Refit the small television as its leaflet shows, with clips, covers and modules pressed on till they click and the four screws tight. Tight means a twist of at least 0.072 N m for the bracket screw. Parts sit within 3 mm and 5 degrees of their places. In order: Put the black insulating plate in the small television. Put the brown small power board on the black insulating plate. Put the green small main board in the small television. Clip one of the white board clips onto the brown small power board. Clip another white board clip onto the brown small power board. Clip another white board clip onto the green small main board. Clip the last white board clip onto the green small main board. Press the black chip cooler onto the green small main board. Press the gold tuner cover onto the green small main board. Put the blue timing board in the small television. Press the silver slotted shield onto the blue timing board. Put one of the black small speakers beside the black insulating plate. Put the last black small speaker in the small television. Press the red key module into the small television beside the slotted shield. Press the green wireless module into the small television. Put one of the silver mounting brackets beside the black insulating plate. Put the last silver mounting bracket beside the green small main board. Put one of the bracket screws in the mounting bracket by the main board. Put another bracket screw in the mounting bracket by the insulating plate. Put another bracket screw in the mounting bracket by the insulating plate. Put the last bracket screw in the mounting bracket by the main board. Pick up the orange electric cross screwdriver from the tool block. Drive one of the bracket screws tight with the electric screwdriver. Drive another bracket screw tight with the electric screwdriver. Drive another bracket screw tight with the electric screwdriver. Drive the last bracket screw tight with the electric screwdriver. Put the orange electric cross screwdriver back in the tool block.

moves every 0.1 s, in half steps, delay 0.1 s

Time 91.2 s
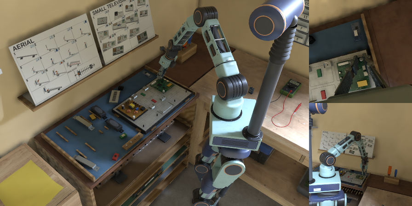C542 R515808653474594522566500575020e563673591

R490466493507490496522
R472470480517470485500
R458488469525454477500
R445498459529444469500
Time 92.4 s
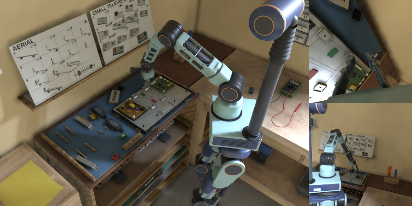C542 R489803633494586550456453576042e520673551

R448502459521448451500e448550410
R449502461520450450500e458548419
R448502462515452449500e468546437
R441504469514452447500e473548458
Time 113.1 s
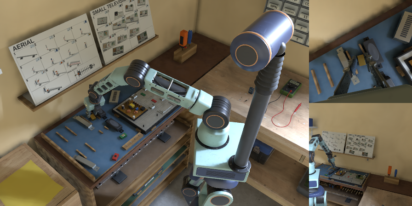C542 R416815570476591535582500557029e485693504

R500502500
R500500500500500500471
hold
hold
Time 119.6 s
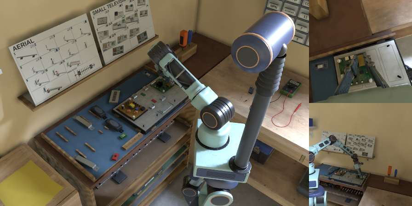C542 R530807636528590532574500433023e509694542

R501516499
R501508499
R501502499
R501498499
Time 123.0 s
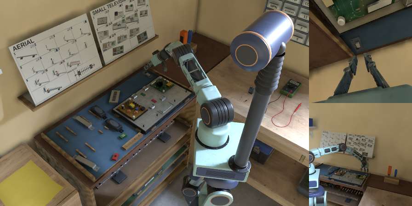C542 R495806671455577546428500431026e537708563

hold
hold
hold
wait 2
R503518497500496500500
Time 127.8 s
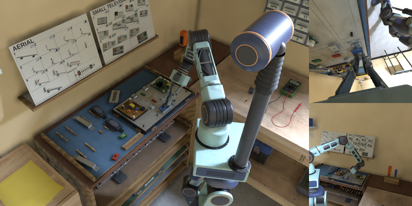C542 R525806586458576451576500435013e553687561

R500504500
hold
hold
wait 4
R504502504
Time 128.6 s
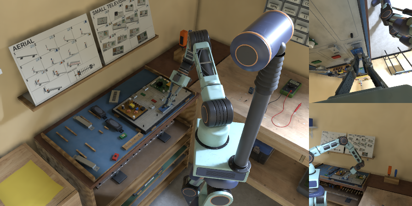C542 R525807586458577451575500434013e553687561

R507504507500502500500
R506508505
R501512501
R499514501
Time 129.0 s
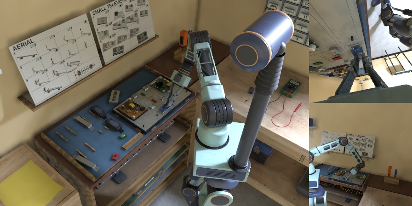C542 R526808587458577452575499434013e553688561

R499512501
R500508500
R499506499
hold
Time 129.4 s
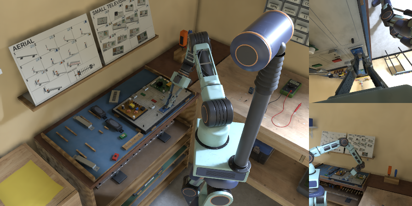C542 R526810587457576451575500434013e553690562

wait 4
R500504500500500500510
R500504500500500500508
hold
hold
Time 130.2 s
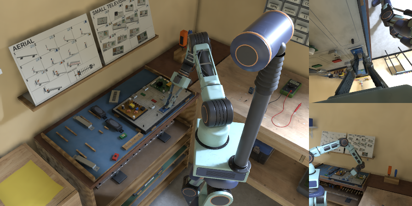C542 R526811587458576451575499434021e553691562

hold
hold
R499478499501500499500
R490458502506498500540
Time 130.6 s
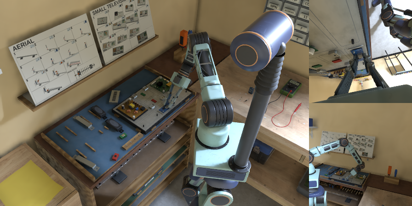C542 R526810587458576451575499434021e553691562

R452462513523494496540
R413478523541488492540
R389490528551484487531
R386498531552482486500
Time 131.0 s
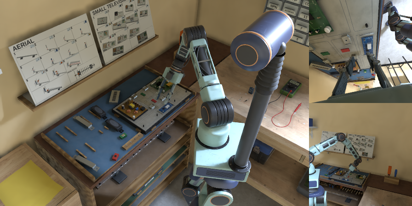C542 R513803590464587466579510440053e547679556

R384500533553480484500
R385500532555480483500
R384498531555480480500
R386500531550480479500
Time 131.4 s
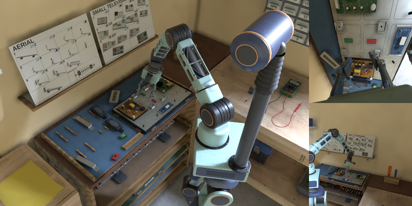C542 R488803597478598499589520459064e527672543

R384500533550480476500
R385500532552482474500
R384498531550480473500
R389500530547482473500
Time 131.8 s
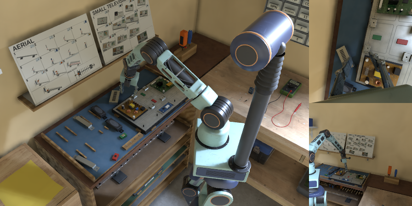C542 R463803605493594533597514480064e502678524

R406504527540486475500
R428506518530490479500
R461512510519494488500
R486518506510496495500
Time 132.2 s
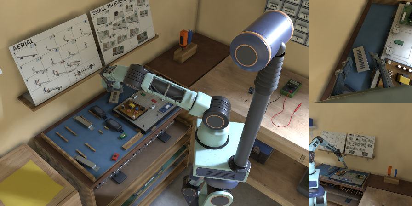C542 R444803609504583555600501492064e484699507

R499516504
R500510503
hold
hold
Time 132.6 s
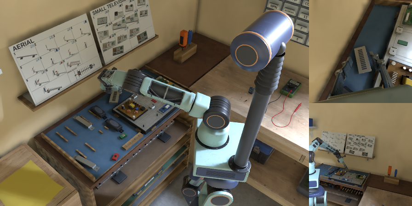C542 R443806610504582557600500493064e482705505

hold
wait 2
R503518503501500499500
R503534506
R502540504
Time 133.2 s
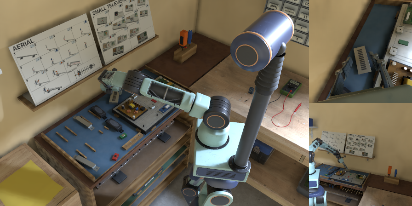C542 R444810611504581558600500493064e482708506

R501536501
R500528500
R500520500
R500510500
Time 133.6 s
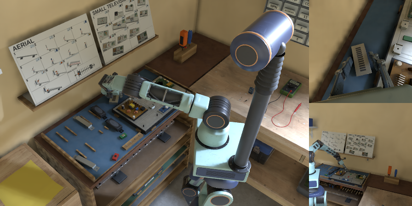C542 R444815611504581558600500493064e481712507

hold
hold
R500500500500500500460
R500500500500500500460
R500500500500500500460
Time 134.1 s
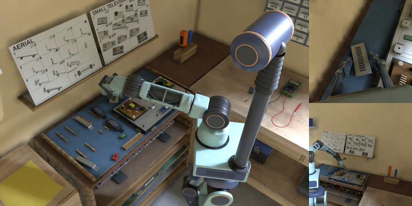C542 R444816611504581558600500493060e481713507

R500500500500500500460
R500500500500500500490
R500500500500500500490
R500500500500500500490
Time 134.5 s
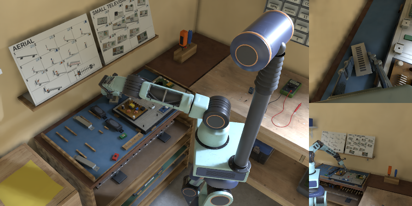C542 R444816611504581558600500493051e481713507

hold
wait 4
R500482500
R500462500
R501446499
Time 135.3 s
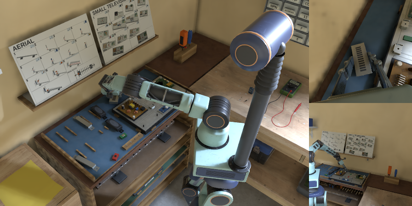C542 R444812611504581558600500493051e482710506

R511442497499504499500
R539450487499510499500
R570464475497516500500
R595480466496524502500
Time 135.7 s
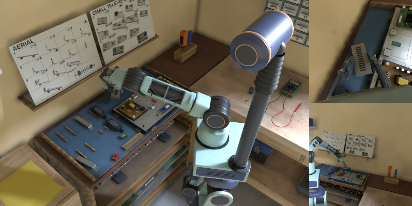C542 R450803609507582557599500489051e482702504

R606492463497528500500
R613500461499528499500
R615502460499528499500
R613502461497528497500
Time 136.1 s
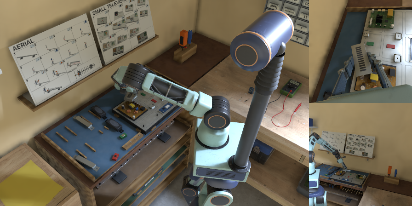C542 R473801600516583553595501470051e484691497

R611502461497528497500
R613500461499530499500
R613500461501530499500
R611502461503528497500
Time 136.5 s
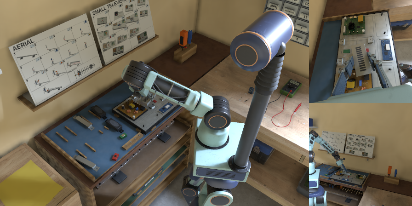C542 R501801591528583548585500448051e486684492

R605502461501526496500
R588504467500522497500
R564510478501516499500
R535516489501510499500
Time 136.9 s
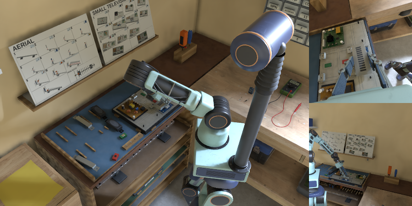C542 R520802584537582544576500435051e486683491

R513518495
R501514499
R500508500
R500504500
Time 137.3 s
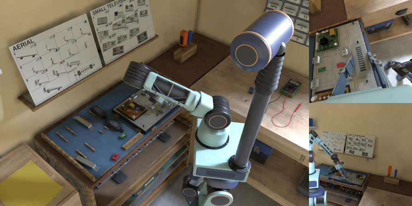C542 R521805583538582543575500434051e485685492

hold
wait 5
R499498501
R497498503501500499500
R499506501
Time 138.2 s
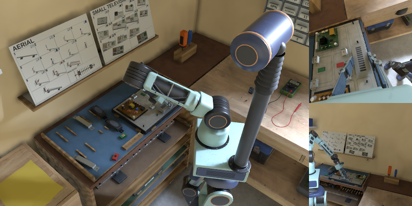C542 R521805583538582543575500434051e485685492

R500516500
R500520500
R500518500
R500512500
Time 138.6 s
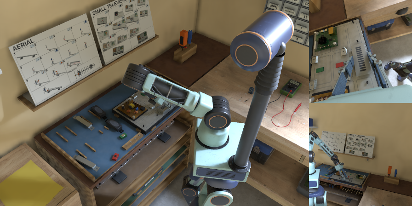C542 R521808583539581544575500434051e484688492

R500508500
hold
hold
hold
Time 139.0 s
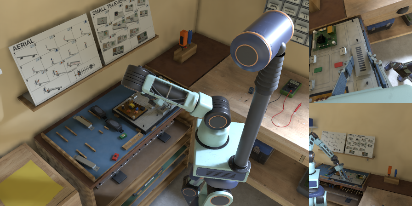C542 R521809583539581544575500434051e483689492

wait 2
R501512501499500501500
R503522503497500503500
R503526503
R503528503
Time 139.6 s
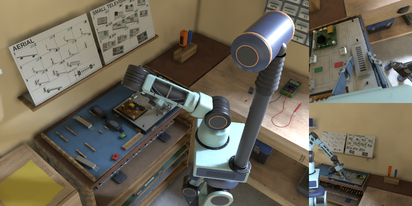C542 R521810583538581544575500434051e484689493

hold
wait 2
R503518503
R501510501
R501504501499500501500
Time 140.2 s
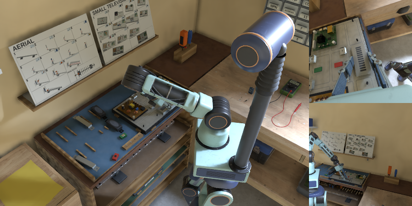C542 R521810583538581544575500434051e484689493

R501500501
R500498500
R500496500
hold
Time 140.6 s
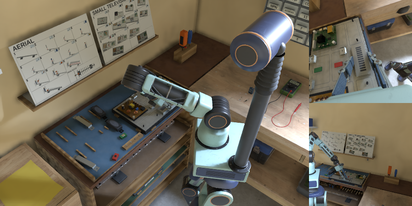C542 R521810583538581544575500434051e484689492

hold
R500496500500500500500
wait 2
R500496500500500500510
R500496500500500500508
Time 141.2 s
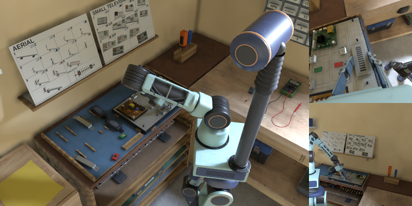C542 R521810583538581544575500434051e484689493

hold
hold
hold
hold
R500480500
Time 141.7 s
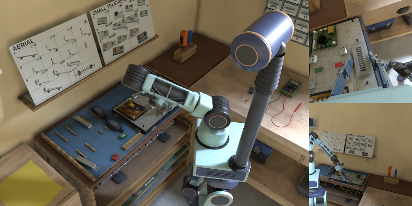C542 R521809583538581544575500434059e484689492

R493462496497496500500
R461460483484480496500
R428472471471462492493
R407488465464452491500
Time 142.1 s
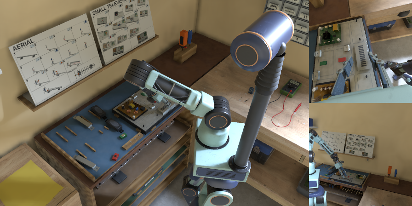C542 R513802580534585540584492446059e488679491

R398498459462446494500
R395500457463442496500
R395500457465440497500
R394502458466438501500
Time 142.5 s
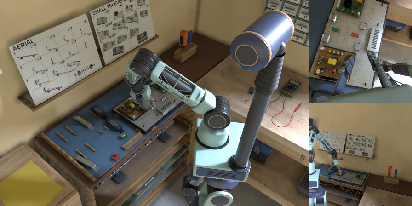C542 R493802572525592529596479484052e493673494

R395502459468440505500
R397502458469438507500
R394502455472436507500
R398502457475438509500
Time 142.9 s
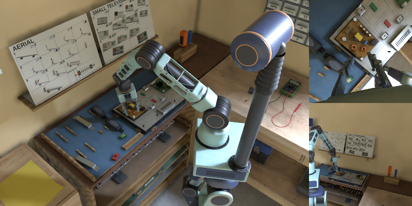C542 R471802563513598515592483534052e498669503

R404502459476442511500
R418502467481452512500
R438506475486462512500
R466512484493478507500
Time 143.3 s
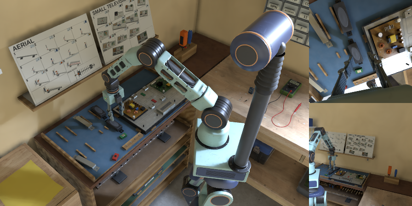C542 R450803555502600502570497571052e499673513

R484516493497490503500
R494514497
R500508500499500501500
hold
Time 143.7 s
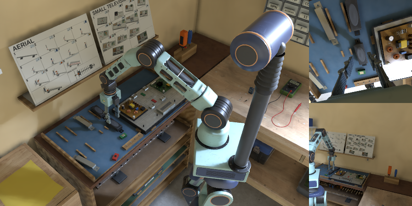C542 R448805554500600500566499575052e498675514

hold
hold
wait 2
R501520501
R502538504
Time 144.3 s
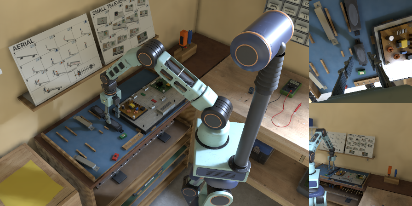C542 R448805554500600500567500575052e499675515

R500544503
R499536501
R501528499
R501520499
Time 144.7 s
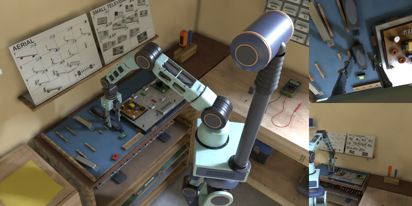C542 R448813554500600500567500575052e496680516

R500510500
hold
hold
R500500500500500500460
R500500500500500500460
